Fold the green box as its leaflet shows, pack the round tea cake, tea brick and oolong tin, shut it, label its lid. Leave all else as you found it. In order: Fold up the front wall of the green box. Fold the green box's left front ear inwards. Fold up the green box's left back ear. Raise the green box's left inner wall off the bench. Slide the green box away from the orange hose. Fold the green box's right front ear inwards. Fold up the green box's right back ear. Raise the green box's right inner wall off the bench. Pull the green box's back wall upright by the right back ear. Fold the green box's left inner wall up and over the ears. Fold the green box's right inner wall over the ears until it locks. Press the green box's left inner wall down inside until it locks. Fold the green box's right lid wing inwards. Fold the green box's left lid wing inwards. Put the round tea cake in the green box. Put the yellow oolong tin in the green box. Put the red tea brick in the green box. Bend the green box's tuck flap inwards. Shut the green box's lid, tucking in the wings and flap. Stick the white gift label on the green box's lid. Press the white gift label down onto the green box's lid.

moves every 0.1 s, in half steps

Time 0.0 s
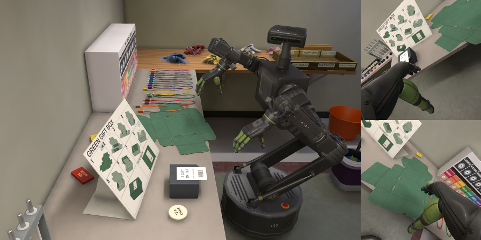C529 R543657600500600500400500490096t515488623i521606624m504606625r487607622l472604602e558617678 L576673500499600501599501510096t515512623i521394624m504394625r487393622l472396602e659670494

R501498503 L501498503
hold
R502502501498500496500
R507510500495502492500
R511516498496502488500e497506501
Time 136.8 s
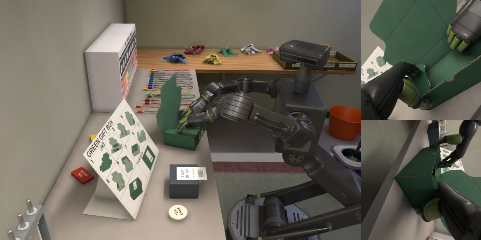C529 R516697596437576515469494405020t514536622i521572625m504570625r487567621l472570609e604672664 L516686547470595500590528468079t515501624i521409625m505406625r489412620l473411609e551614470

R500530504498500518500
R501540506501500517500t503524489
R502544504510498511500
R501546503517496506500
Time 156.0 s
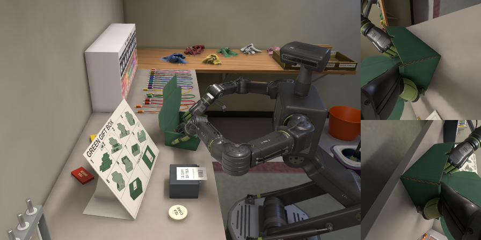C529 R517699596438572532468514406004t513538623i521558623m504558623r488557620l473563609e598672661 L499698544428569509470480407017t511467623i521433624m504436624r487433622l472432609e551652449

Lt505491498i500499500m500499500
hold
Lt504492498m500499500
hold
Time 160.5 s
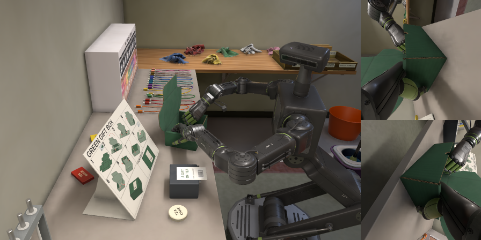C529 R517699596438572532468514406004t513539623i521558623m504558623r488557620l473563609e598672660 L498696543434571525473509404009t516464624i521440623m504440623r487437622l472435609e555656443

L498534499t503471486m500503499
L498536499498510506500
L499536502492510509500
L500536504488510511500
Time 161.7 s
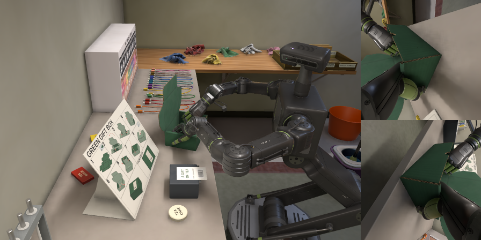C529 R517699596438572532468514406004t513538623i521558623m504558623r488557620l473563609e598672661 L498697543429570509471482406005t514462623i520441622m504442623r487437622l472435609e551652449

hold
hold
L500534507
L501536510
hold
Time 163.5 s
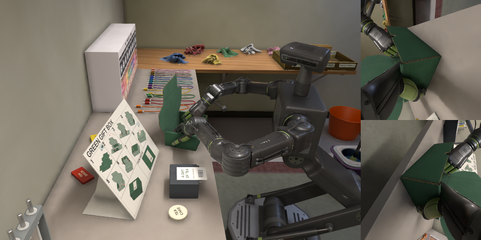C529 R517699596438572532468514406004t513538623i521558623m504558623r488557620l473563609e598672661 L499698544430571511469483407017t513468624i521434624m504436624r487437622l472435609e551653449

L493534503500498512500t502493499
L493534503500500514500
L492534502500498514500
L492536502500498514500
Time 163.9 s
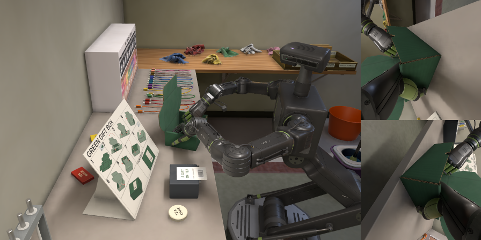C529 R517699596438572532468514406004t513538623i521558623m504558623r488557620l473563609e598672661 L498698544428568511469483406018t515467624i521432625m504436624r487437622l472435609e551653449

L490536501
L491538499501498513500
L493538500
L493538500e503516495
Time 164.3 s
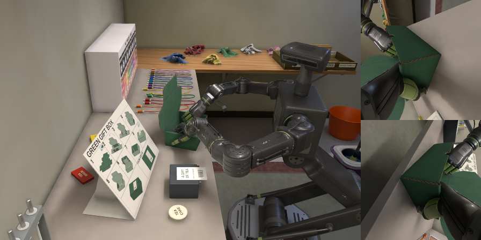C529 R517699596438572532468514406004t513538623i521558623m504558623r488557620l473563609e598672661 L498697544426567511470483406017t516467624i521432625m504436624r487437622l472435609e551653449

Le503514495
Lt499495499
hold
R494502501500500500500 L494502501500500500500
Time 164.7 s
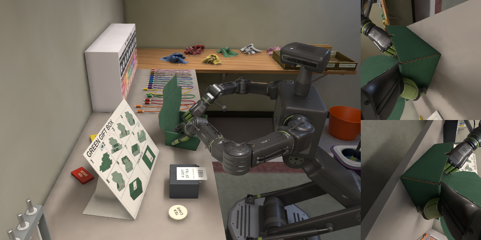C529 R517699596438572532468514406004t513538623i521558623m504558623r488557620l473563609e598673661 L498697544426566511470482406017t517466624i521432625m504436624r487437622l472435609e551651449

hold
hold
Rm501497498
Rt505527487
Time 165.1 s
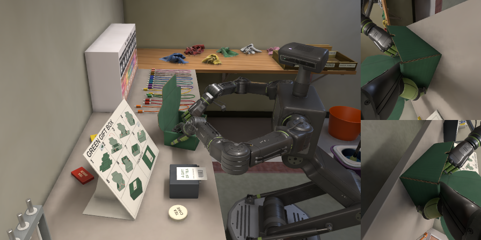C529 R516698597439572533467515407004t514540623i521559623m504559623r488558620l473563609e598672660 L497697544428568511470482406017t516466624i521432625m504436624r487437622l472435609e551651449

Re506494502 L502510501e501500498
Rm500497499 L504524498502500508500
R502504497499498502500 L505538496501498513500
Rt504526487i499491497 L503540495500500512500
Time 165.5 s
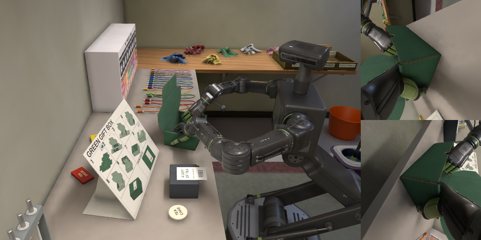C529 R516698597439572533467514407004t514540623i521559623m505559623r488558620l473563609e598671660 L497697544426566511471482406017t517466624i521432625m504436624r487437622l472435609e551650449

R502504497 L502538494500500512500
hold
hold
R502508497 L503538495
R502510497 L503534495t500488496i500505499m500502500
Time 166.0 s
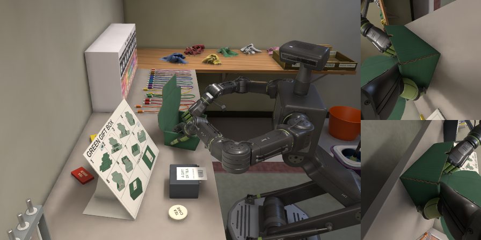C529 R516698597439572533467515407004t513540623i520559623m504559623r488558620l473563609e598671660 L497697544425565510471480406017t517466624i521431625m504436624r487437622l472435609e551650449

R502514497 L503530495502500508500t501478491i500510497m500505498
R502516497 L503528495t502470486i500515495m501507497
R501516498t505526487 L503524495501500510500
L502520497500500512500
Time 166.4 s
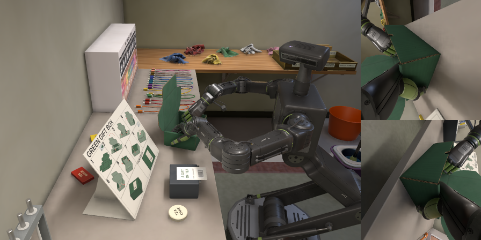C529 R516699597439573532467514407004t513539623i520559623m504559623r488558620l473563609e598671660 L497697544425566509471480406013t516463623i521433624m504437624r487437622l472435609e551650449

R501516498 Lm500506498
Li499513496
hold
hold
L502518497
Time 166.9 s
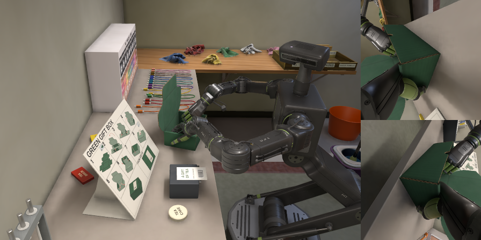C529 R516699597439573532467514407004t513539623i520559623m504559623r488558620l473563609e598671660 L497697544425566508472479406012t516463623i520434624m504438624r487437622l472435609e551650449

L502516497500502512500
L502514497
L502512497
L501508498
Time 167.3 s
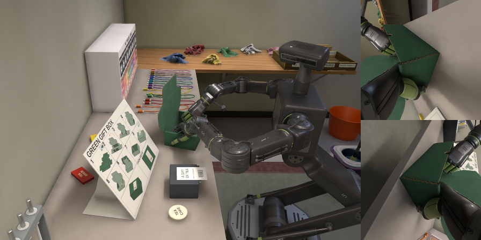C529 R516699597440573532467514407004t513539623i520559623m504559623r488558620l473563609e598671660 L497697543425565507472478407010t516461623i520434624m504438624r487437622l472435609e551650449

L499508497500502512500
Lt502475488
Rt506526487 L501508498i500510497
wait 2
L501506498
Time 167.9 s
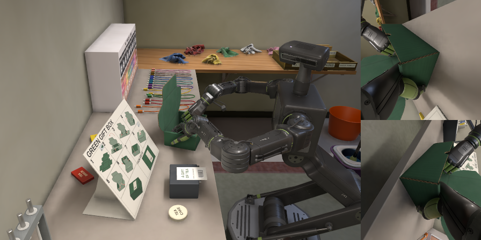C529 R516699597439573532467514407004t513539623i520559623m504559623r488558620l473563609e598671660 L497697543424564506473476407007t517459622i521436624m504439624r487437622l472435609e551650449

L499504497
hold
L499502497
L499502497502504508500
hold
L499502497
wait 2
L499502497503504507500t501478489i499511497
